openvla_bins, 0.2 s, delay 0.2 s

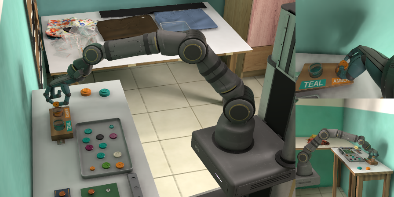R -303 23 1354, -15 98 14, -95 -18 25, 11, tips 15 22 91, 15 55 92, 5 37 53. Base. Camera 847, 0 -82 -57

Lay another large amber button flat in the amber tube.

128 127 128 128 128 128 24 128 128 128 128 128 128 128 128 129 128 128 128
